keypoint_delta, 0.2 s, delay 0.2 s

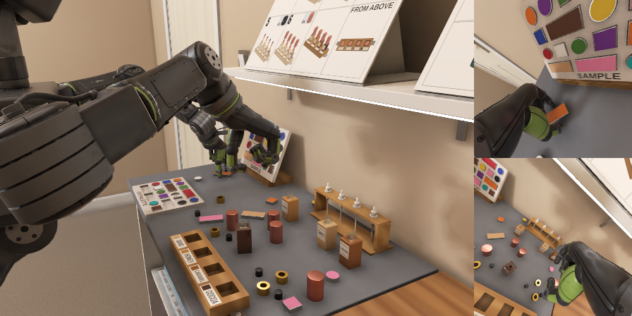R 23 236 634, 0 100 1, 90 0 43, 18, tips 17 24 106, 17 70 108, 6 43 74, -10 40 66, -21 39 60. L -66 433 1182, 0 100 0, -33 0 -94, 20, tips 15 -23 124, 15 -72 125, 7 -43 67, -10 -41 59, -22 -40 54. Base. Camera 448, -1 31 95, 100 4 0

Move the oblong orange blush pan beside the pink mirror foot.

R500500500i500500500m500500500r500500500l500500500 L499494500499500495502500504t500500500i500499500m499499507r500502507l501501506 B500500500
